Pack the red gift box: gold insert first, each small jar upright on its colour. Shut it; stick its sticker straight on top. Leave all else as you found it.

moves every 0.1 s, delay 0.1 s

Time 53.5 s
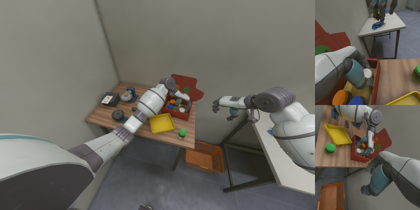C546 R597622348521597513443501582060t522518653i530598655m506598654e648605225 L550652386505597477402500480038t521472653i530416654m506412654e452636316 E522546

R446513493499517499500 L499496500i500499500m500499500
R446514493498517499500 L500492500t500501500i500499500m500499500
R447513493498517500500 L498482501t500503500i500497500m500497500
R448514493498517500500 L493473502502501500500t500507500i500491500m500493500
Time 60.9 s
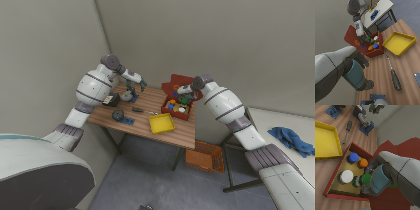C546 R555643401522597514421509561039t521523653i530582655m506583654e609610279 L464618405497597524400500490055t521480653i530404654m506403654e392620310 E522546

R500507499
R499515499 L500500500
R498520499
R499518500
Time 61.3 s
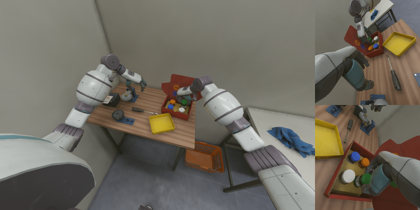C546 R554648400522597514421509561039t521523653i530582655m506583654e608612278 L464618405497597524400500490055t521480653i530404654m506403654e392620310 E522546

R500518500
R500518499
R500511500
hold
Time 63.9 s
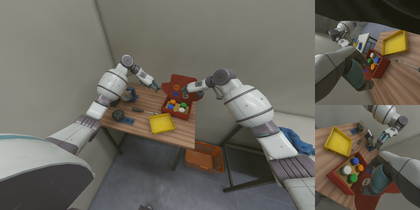C546 R563623391507590542402498521056t521520653i530596655m506596654e624607269 L494619412538586534423509563055t521480653i530404654m506403654e410620323 E522546

R521481494508481501500 L528491509505515497500
R521486497508482501500 L530493510504515497500
R519489502508482502500 L531493511505514497500
R517496509508482501500 L532494513505514497500
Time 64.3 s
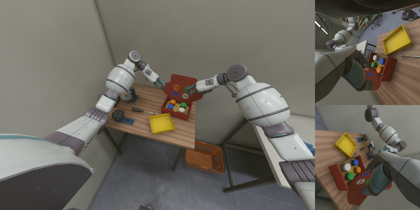C546 R570615390493584553400496494056t521520653i530596655m506596654e629604266 L506616415548582530439507579055t521480653i530404654m506403654e420615331 E522546

R515502517508483501500 L531496514504513497500
R513507524505488500500 L524499518503509498500
R511506527503493500500 L516501519
R507504520 L507501514
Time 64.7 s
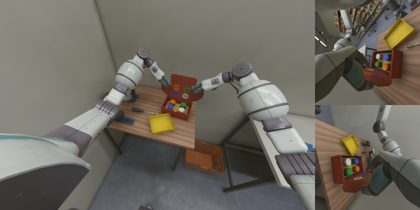C546 R576616399479578558404495472056t521520653i530596655m506596654e625601273 L518614422556579526452505588055t521480653i530404654m506403654e434607340 E522546

R502502509 L502501506
hold
hold
hold
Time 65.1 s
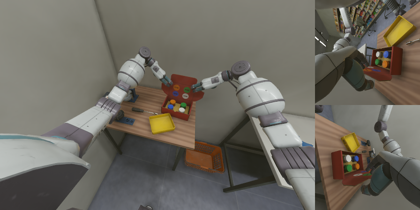C546 R577616401479578559404496472056t521520653i530596655m506596654e624600275 L519614424556579527452504588055t521480653i530404654m506403654e436606341 E522546

hold
hold
hold
R501508500t500503500i500495500m500497500 L498507503t500495500i500503500m500503500
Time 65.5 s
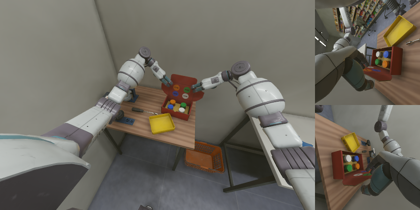C546 R577616401480578559404496472056t521520653i530596655m506596654e624600275 L519615424556579527452504587055t521480653i530404654m506403654e436606341 E522546

R502516500500499500500t500505500i500494500m500495500 L496514505t500494500i500505500m500505500
R502521500i500494499 L495519504t500494500
R502516500500501500500t500504500i500494499m500495500 L496517502500499500500t500496500i500505500m500505500
R500509499500507500500t500504500i500494500m500496500 L498510500500492500500t500497500i500504500m500505500
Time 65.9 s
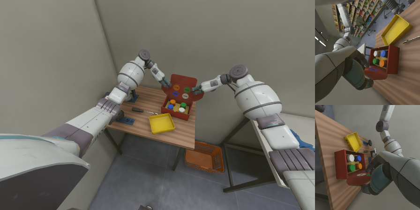C546 R578622401479578558404496471047t521524653i530590654m506591654e623602274 L518620426556579527452504587045t521474653i530409654m506408654e436607340 E522546

R499504498500514500500t500504500m500496500e508508484 L500504498500486500500t500497500i500504500m500505500
R497500495500518500500t500499500i500496500m500496500 L500500495501482500500t500497500i500504500m500501500
R497499493500519500500i500495500m499500500 L499499493501481500500t500502500i500504500m500499500
R496501493501519500500i500495500 L498500492500481500500i500504500m500499500
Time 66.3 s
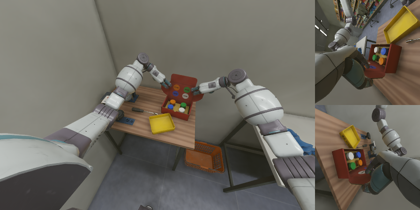C546 R578624400493579561400496494040t520525653i530583655m506587654e626607267 L517622425547579539433504574039t521472653i530415654m506411655e430615334 E522546

R496500494501519500500i500495500m500501500 L498501493500482500500i500504500
R495500494501519500500i500495500 L499501492500482500500i500504500e490521479
R494500494500519500500i500495500 L500500491500481499500i500504500
R493500494500519501500i500495500m500499500 L502500490500481499500i500504500
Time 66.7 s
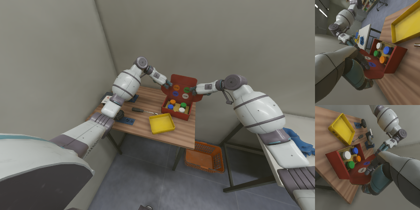C546 R577624398508579561402497517040t520523653i530578655m506590655e628610261 L516622422537579549418504557041t520476653i530419654m506409655e426621328 E522546

R491499495501517501500i500495500 L503499490501482500500i500504500
R491499495501512500500i500495500 L503500491501488500500i500505500
R492500496501506500500i500495500 L503500491500494499500i500505500
R492500496i500494500 L503500492500498499500i500505500
